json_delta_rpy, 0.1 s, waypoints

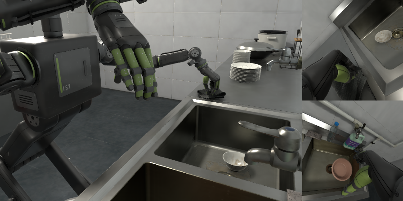R 460 -207 1109, 0 0 -100, 91 -42 0, 96, tips 15 -12 123, 21 106 124, 4 106 125, -13 107 122, -28 104 102. L 431 612 833, 0 0 -100, -100 7 0, 0, tips 15 -38 124, 16 -55 125, 6 -44 73, -10 -41 64, -22 -40 58. Camera 702 -600 1248, -43 83 -35, 89 45 -1

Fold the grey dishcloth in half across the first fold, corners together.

{"right": {"position": {"x": -0.4, "y": -0.1, "z": 0.2}, "rotation": {"roll": 0.1, "pitch": 0.0, "yaw": 0.1}}, "left": {"position": {"x": 2.7, "y": 0.2, "z": -2.8}, "rotation": {"roll": 0.1, "pitch": -0.2, "yaw": 1.4}, "thumb": {"thumb_x": 0.6, "thumb_y": -1.1, "thumb_z": -0.9}, "index": {"index_x": 0.1, "index_y": 1.5, "index_z": -0.5}, "middle": {"middle_x": -0.1, "middle_y": -0.1, "middle_z": -1.3}, "ring": {"ring_x": 0.0, "ring_y": 0.0, "ring_z": 0.1}, "little": {"little_x": 0.2, "little_y": 0.0, "little_z": 0.1}}}
